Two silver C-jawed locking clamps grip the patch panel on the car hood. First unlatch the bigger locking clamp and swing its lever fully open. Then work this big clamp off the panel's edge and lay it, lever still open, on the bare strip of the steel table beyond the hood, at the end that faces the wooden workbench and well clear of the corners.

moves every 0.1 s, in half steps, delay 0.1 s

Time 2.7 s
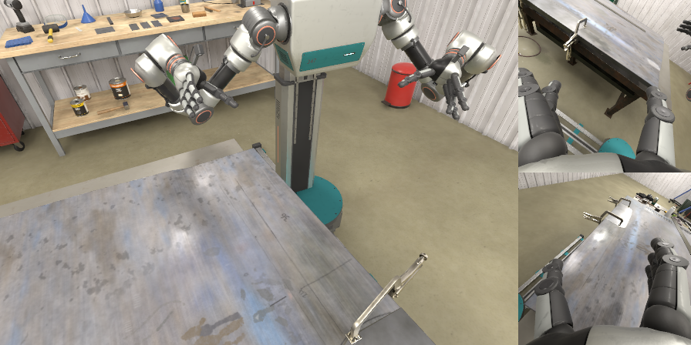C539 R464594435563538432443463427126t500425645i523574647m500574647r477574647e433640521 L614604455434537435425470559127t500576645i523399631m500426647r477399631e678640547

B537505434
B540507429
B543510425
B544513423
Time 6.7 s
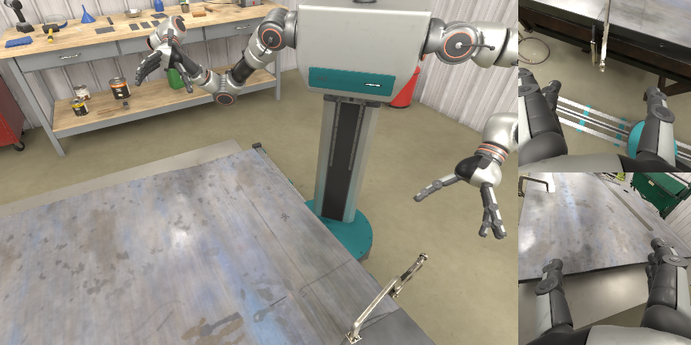C539 R424594473501538408409463483126t500425645i523574647m500574647r477574647e458640557 L607639376443565450433499574127t500576645i523399631m500426647r477399631e715575431

L510502503500500497500
hold
L500500500
hold
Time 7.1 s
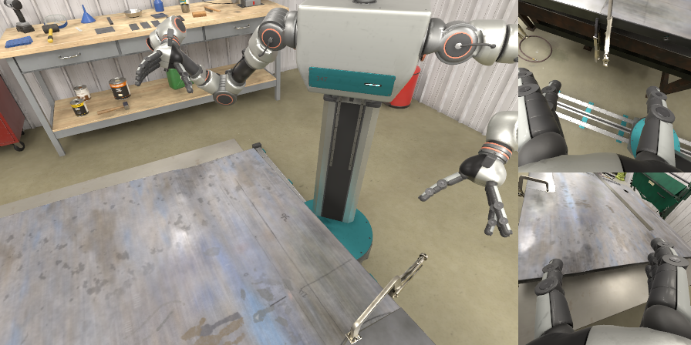C539 R424594473501538408409463483126t500425645i523574647m500574647r477574647e458640557 L610639377445567450433500574127t500576645i523399631m500426647r477399631e716570432

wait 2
R501500496500500497500
R503502484500500494500
R505504470499502489500e493504481
R508506457500502482500e489506470
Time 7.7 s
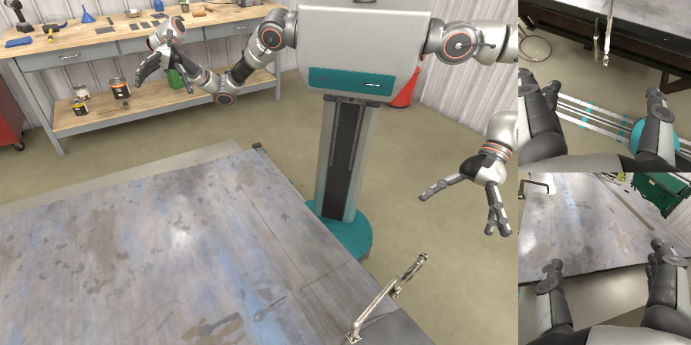C539 R424594470503538407407467484126t500425645i523574647m500574647r477574647e457641555 L610639377445567450433500574127t500576645i523399631m500426647r477399631e716570432

R512506445501502477500e486506464
R517504433501504474500e482504459
R522504422500504472500e480504452
R529502412501504467500e478502445
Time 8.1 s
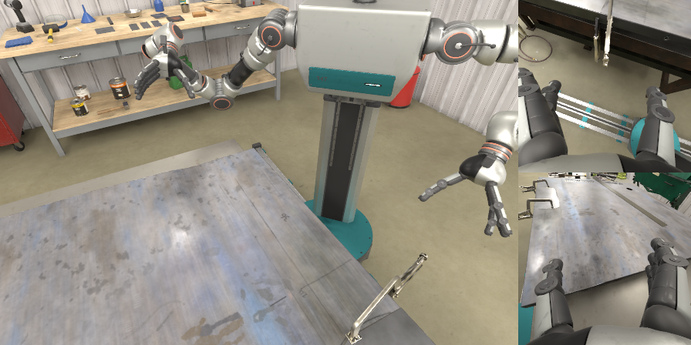C539 R427595457507537408402483486126t500425645i523574647m500574647r477574647e454641549 L610639377445567450433500574127t500576645i523399631m500426647r477399631e716570431

R539500404503506463500e476500438
R548496397504506461500e473496433
R556494393505506463500e472490427
R565492392507506461500e474486426
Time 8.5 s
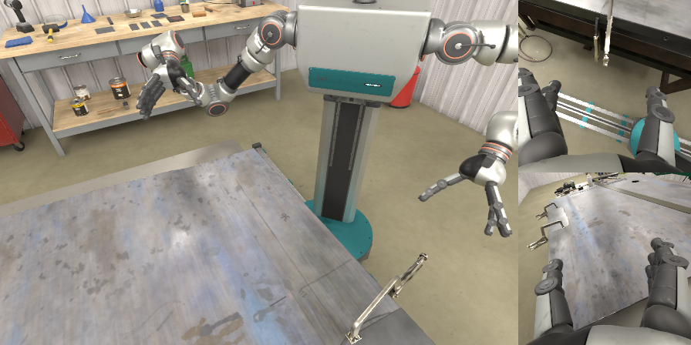C539 R437595436514537408401512490126t500425645i523574647m500574647r477574647e449641536 L610639377445567450433500574127t500576645i523399631m500426647r477399631e716570431

R575490393507508461500e474482423
R583490395508508462500e474476423
R589490400510508464500e474468423
R593490408510510467500e474462426
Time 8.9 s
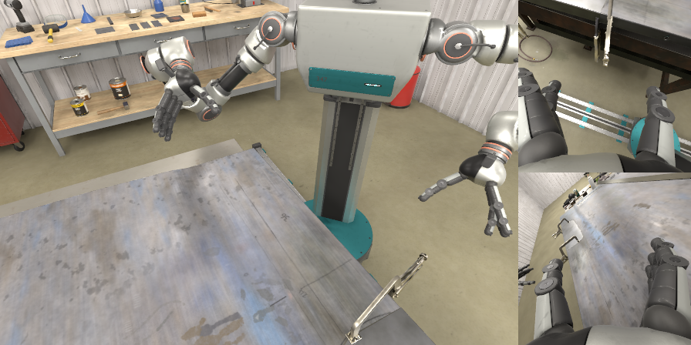C539 R454593412520539410408540497126t500425645i523574647m500574647r477574647e442636519 L610639377445567450433500574127t500576645i523399631m500426647r477399631e716570431

R594494417509512468500e476458430
R594498425509512468500e477454434
R592502434509512471500e479450438
R587506443508512472500e480446444
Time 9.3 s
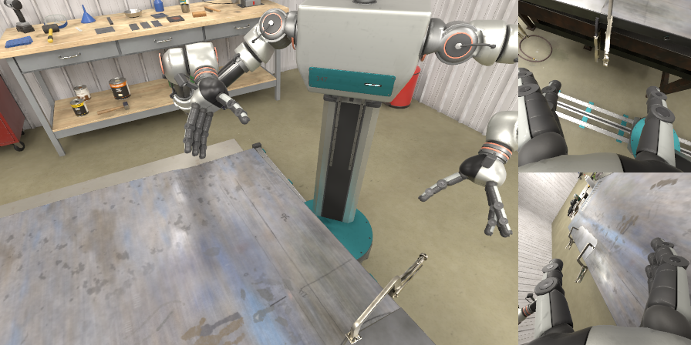C539 R474592394521541411421560509126t500425645i523574647m500574647r477574647e437627503 L610639377445567450433500574127t500576645i523399631m500426647r477399631e716570431

R580512452506512474500e479444451
R570518460507514477500e481442455
R561520468505514478500e484442460
R553522474504512480500e486444467
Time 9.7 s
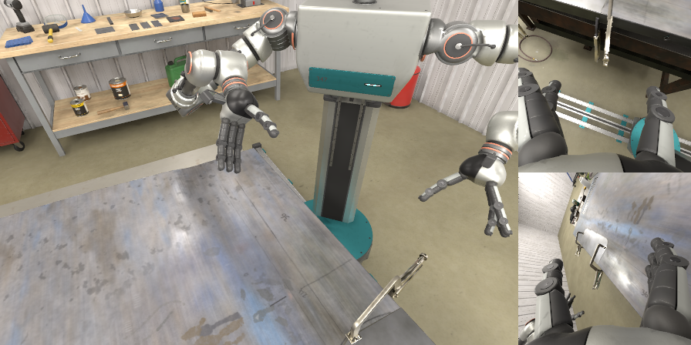C539 R492596383519542411437574522126t500425645i523574647m500574647r477574647e432612489 L610639377445567450433500574127t500576645i523399631m500426647r477399631e716570432

R542526478504512483500e486444473
R533526483504512483500e488446477
R523526488504510485500e489452483
R516526490503508487500e490456487
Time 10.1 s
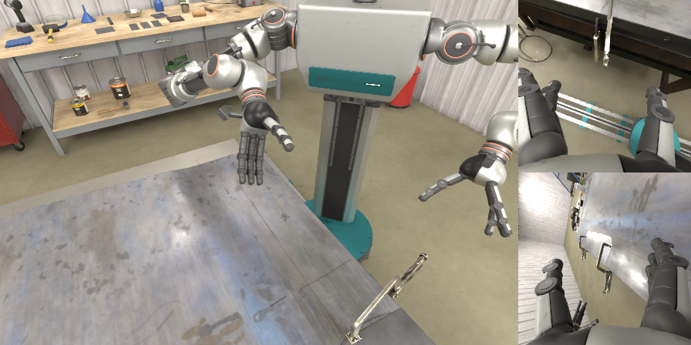C539 R499601379516542411448580528126t500425645i523574647m500574647r477574647e430603484 L610639377445567450433500574127t500576645i523399631m500426647r477399631e716570431

R511522493502508488500e493464489
R507520495502508491500e496470489
R505516497501506493500e495474493
R503512497502504494500e497478495
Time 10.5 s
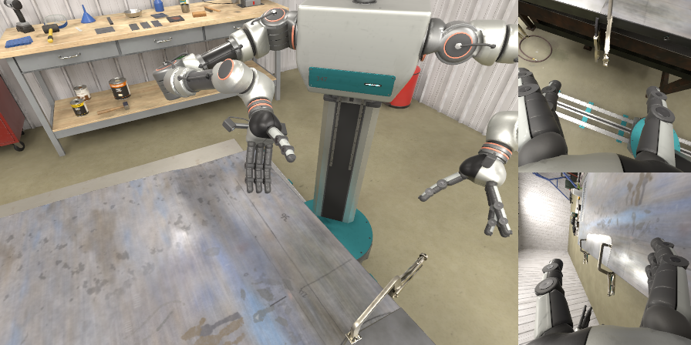C539 R501606378514542410456584532126t500425645i523574647m500574647r477574647e429596481 L610639377445567450433500574127t500576645i523399631m500426647r477399631e716570431

R500510500503502497500e497482497
Re498490499
hold
hold
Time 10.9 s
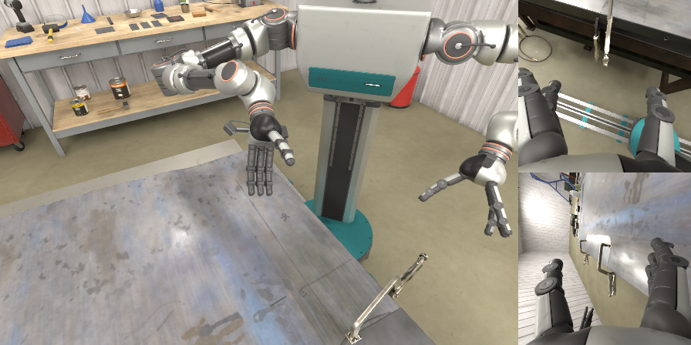C539 R502608378514542410458585533126t500425645i523574647m500574647r477574647e428592481 L610639377445567450433500574127t500576645i523399631m500426647r477399631e716570432

R536510476498486499500 L492510491t500499500i500498498m500501500r500498498
R572522451494472498500 L483522483t500493500m500507500
R587528440494466498500e536514444 L480528478t500488500m500512500
R589528441494466498500e539504441 L481528479t500489500m500511500
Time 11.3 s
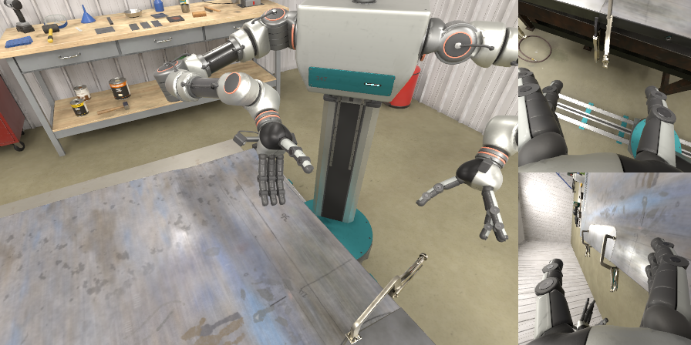C539 R512610371526540412455586526126t500425645i523574647m500574647r477574647e431594476 L608642375445567450433500574123t500571645i523400631m500431647r477400631e715577431

R586526444493466499500e539498441 L479526482t500491499m500511499
R582526446493468499500e543492440 L477524483t500493500m500511500
R575530445494474498500e545486441 L479524482t500494500m500511500
R569532443496478499500e550486440 L480526480t500494500m500512500
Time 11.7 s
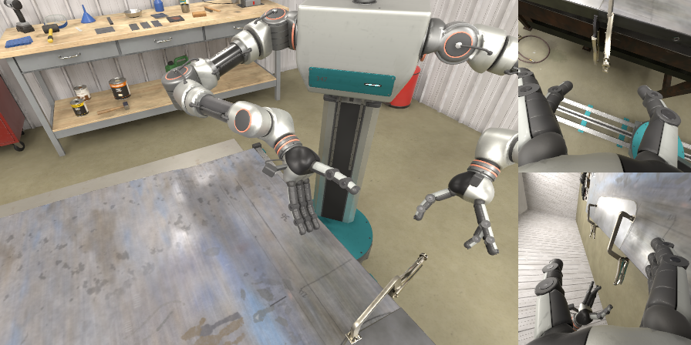C539 R531616359546536419452587511126t500425645i523574647m500574647r477574647e440594463 L603648370445567450433500574098t500560645i523400631m500445647r477400631e712591429

R562536445497486500500e556494443 L480526480t500493499m500512500
R550534450498492499500 L481524482t500492499m500512500
R527520471 L489514491t500492499m500512500
R508506491 Lt500491500m500512500
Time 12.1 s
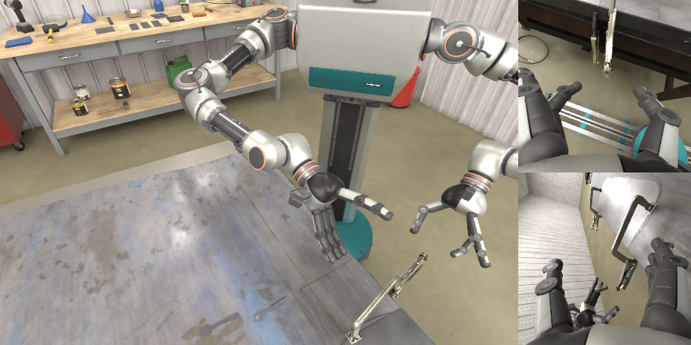C539 R543624348554535423451587505126t500425645i523574647m500574647r477574647e451591450 L599654366445567450433500574076t500553645i523400631m500459647r477400631e708602427

L499498502t500491500m500511500
Lt500490500m500505500
Lt500491500m500504500
Lt500489500
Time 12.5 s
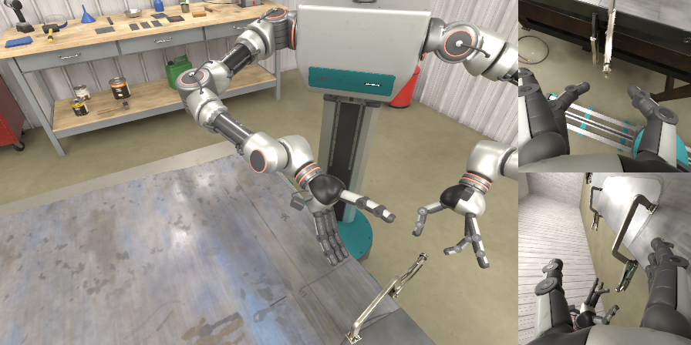C539 R543624347554534423452587505126t500425645i523574647m500574647r477574647e453592449 L599653366445567450433500574054t500542645i523400631m500470647r477400631e707603427

Lt500488500
Lt500497500i500498498m500508499r500498498
Lt500490498i500501500m500518495r500501500
Lt500496500i500497498m500499500r500497498
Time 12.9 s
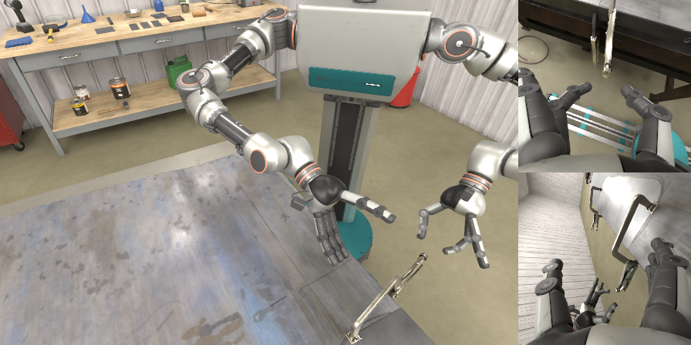C539 R543624347554534423452587505126t500425645i523574647m500574647r477574647e453592449 L599653366445567450433500574042t500534645i523400632m500475646r477400632e707602427

Li500497498r500497498
Li500497498r500497498
Li500497497r500497497
hold
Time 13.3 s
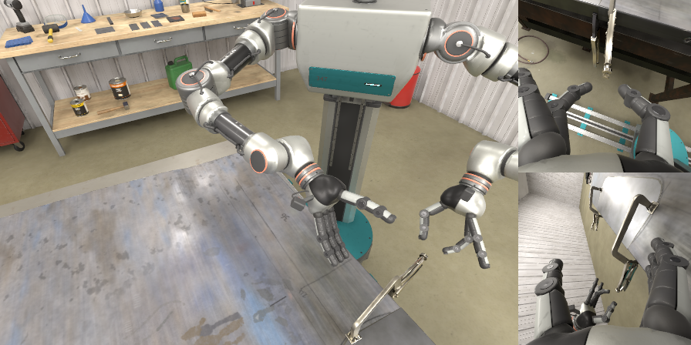C539 R543624347554534423451587505126t500425645i523574647m500574647r477574647e453592449 L599654366445567450433500574040t500530645i523399631m500473646r477399631e707602427

L498502499t500498500m500502500
L486514491m500504499
L474526484500502500500t500492498i500499499m500512497r500499499
L471532478t500499500i500497497m500501500r500497497
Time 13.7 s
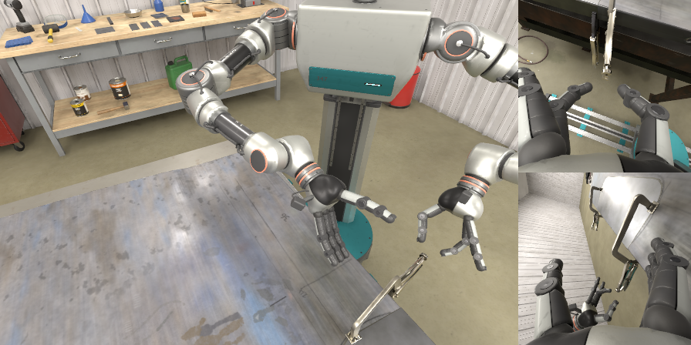C539 R543624347554534423451587505126t500425645i523574647m500574647r477574647e453592449 L596656364444567451434500575033t500527645i523401632m500477646r477401632e704607426

L471532478500502500500t500493498i500498498m500508498r500498498
L474528481500502500500t500501501i500496496m500496502r500496496
L477524483
L488514490i500496496r500496496
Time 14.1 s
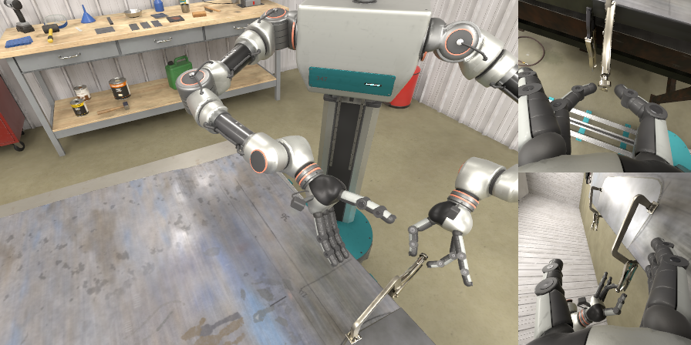C539 R543624347554535423451587505126t500425645i523574647m500574647r477574647e453592449 L591662360444567452435500576028t500525644i523402633m500479646r477402633e700614424

hold
L500500500
Lm500499500
Lt500498500m500503500
Lt500495500m500506500
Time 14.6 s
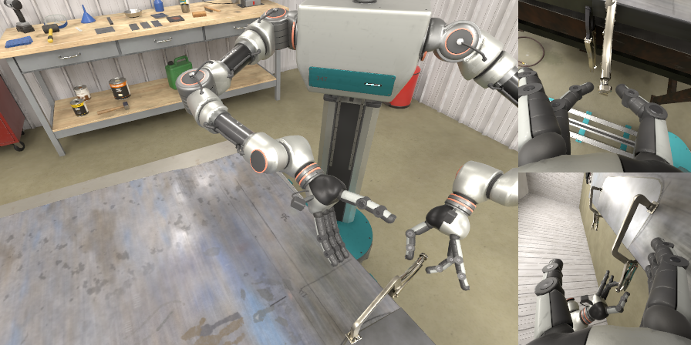C539 R543624347554534423451587505126t500425645i523574647m500574647r477574647e453592449 L590663359444567451435500576033t500526645i523402633m500476647r477402633e698616423

Lt500495500i500495496
Lt500495500m500506500
Lt500495500m500506500
Lt500495500m500506500
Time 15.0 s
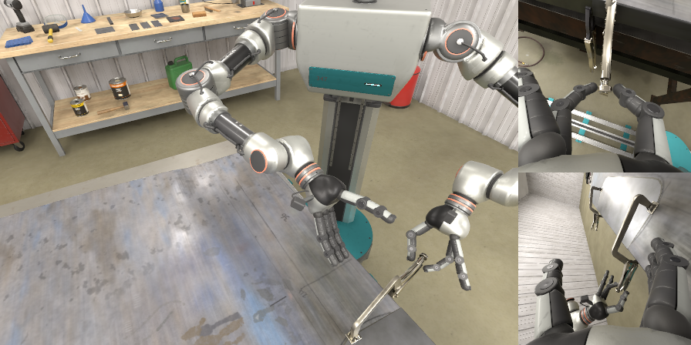C539 R543624347554534423451587505126t500425645i523574647m500574647r477574647e453592449 L590663359444567451435500576021t500521645i523399631m500482647r477402633e698616423

Lt500495500m500506500
Lt500495500m500506500
Lt500495500m500506500
Lt500495500m500501499
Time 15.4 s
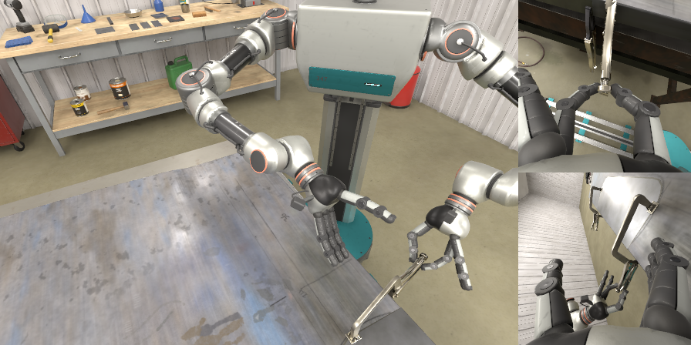C539 R543624347554534423451587505126t500425645i523574647m500574647r477574647e453592449 L590663359444567451434500576009t500515645i523398630m500489648r477402633e698616423

Lt500495500
Lt500495500m500500499
Lt500494497i500500499m500513495r500496497
Lt500487493i500503502m500526487r500499499
Lt500480488i500506505m500536479r500503502
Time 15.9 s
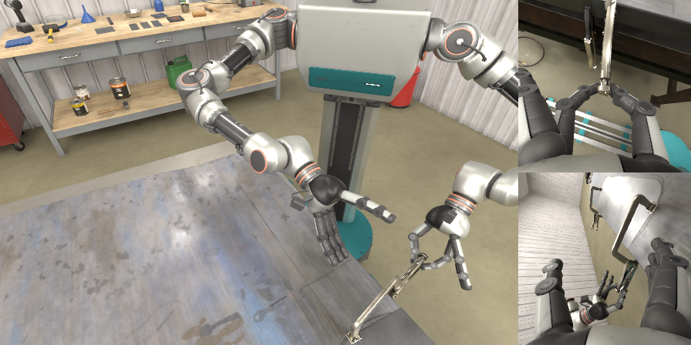C539 R543624347554534423452587505126t500425645i523574647m500574647r477574647e453592449 L590663360444567451435500576005t500511645i523399630m500489647r477402633e698616423

Li500506505m500533480r500507505
L499500502t500479488i500505503r500506505
Li500504503r500507505
Lr500507504
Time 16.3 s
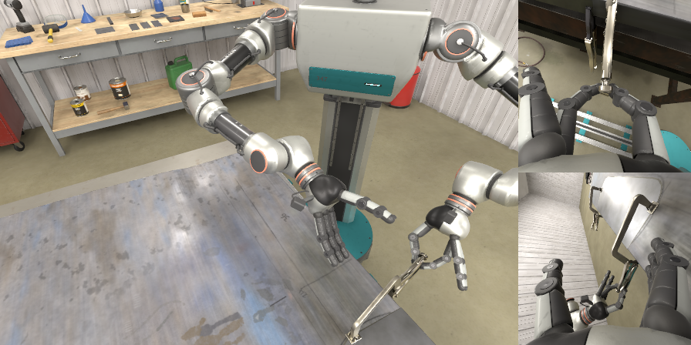C539 R543624347554534423451587505126t500425645i523574647m500574647r477574647e453592449 L590663359444567451434500575002t500511644i523408638m500492646r477406636e698616423

Rt500502500i500498500m500498500r500498500 Li500505503r500505504
Rt500508500i500492500m500492500r500492500 L499508502500502506500i500502501r500506504
Rt500512500i500488500m500488500r500488500 L499520502498502512500r500506504
Rt500511500i500489500m500489500r500489500 L498530499498500514500i500503501r500503501
